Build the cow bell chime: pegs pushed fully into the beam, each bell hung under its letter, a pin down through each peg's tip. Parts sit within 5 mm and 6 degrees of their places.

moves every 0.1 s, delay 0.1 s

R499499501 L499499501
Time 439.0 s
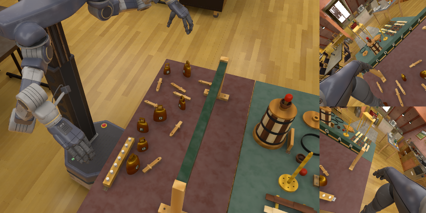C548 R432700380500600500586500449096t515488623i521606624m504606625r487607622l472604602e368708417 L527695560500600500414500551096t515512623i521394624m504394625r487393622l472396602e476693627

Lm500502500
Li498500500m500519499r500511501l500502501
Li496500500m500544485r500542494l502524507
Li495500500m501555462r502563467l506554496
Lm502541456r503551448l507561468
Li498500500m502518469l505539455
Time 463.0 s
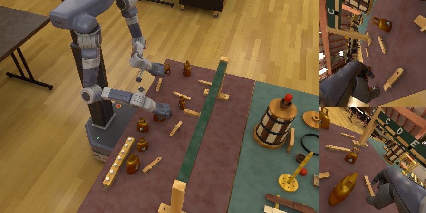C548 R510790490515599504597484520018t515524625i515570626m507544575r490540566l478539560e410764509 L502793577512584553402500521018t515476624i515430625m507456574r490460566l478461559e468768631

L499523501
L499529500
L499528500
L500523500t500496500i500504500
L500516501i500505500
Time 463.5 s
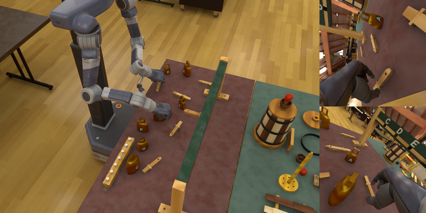C548 R510790490515599504597484520018t515524625i515570626m507544575r490540566l478539560e410764509 L502807576511583554402500521017t515475624i515431625m507456574r490460566l478461559e465769632

L499510501t500496500i500505500
L499505501t500496500i500505500
Lt500496500i500505500
L500500501t500496500i500505500
Lt500496500i501505500
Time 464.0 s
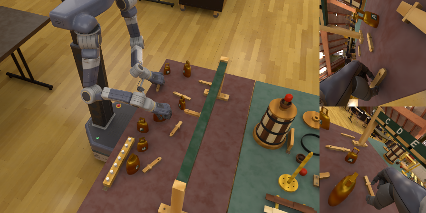C548 R510790490515599504597484520018t515524625i515570626m507544575r490540566l478539560e410764509 L502810576511584554402500521008t515469624i515438626m507456574r490460566l478461559e464769633

Lt500499500i500502500
Lt500494498i501507497m500500499r500500499
L499499501t501489497i502511496m500500497r500500497l501500497
L499493501t501488496i502511496
L500486500500501500500t501489497m500500497r500500497
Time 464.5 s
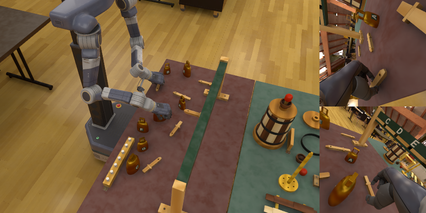C548 R510790490515599504597484520018t515524625i515570626m507544575r490540566l478539560e410764509 L502810576511584554402500521006t515469624i516440625m507456572r490460564l479461558e464769633

L503478494500505500500t501490497i501509497m500500497r500500497l501499497
L506474486500510500500t501491497m500500497r500500497
L509474477500515500500t501491498m500500497r500500497
L512476471500518500500i501508498m500500497r500500497l500500498
L514478469500519500500t501492498m500500497l500500498
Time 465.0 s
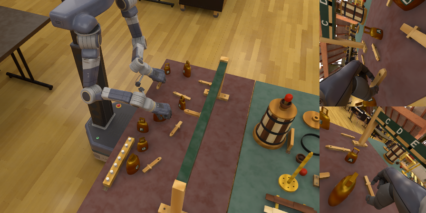C548 R510790490515599504597484520018t515524625i515570626m507544575r490540566l478539560e410764509 L506798568520584551407500537006t515469624i516440625m507456567r491460560l479460554e469768630

L514479468499519500500
L514480468499519500500m500500497r499499498l500499499
L515481468499519500500l500499499
L515481468500519500500m500499498
L515480468500519500500r500499499l500499499e522488489
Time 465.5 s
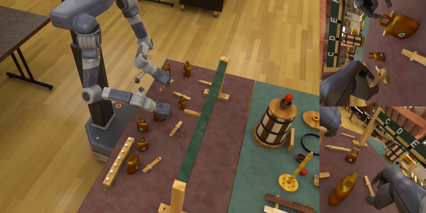C548 R510790490515599504597484520018t515524625i515570626m507544575r490540566l478539560e410765509 L515787550537584541426499568006t515468624i516440625m507456563r490459557l479459552e479764623

L515480469499519500500e522488490
L515480470499519500500
L515480469499519500500r500498499
L515479469499519500500
L515479470499519500500
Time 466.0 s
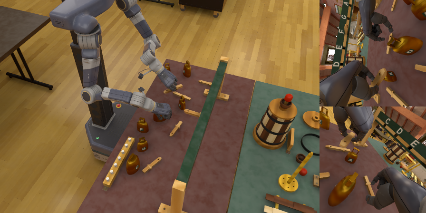C548 R510790490515599504597484520018t515524625i515570626m507544575r490540566l478539560e410765509 L524776531549584525455499589006t515468624i516440625m507455563r490458556l478458551e490757617

L515478470499519500500
L515478470500519500500
L515479470500519500500
L515479470499519500500
R500498502 L516478470499519500500
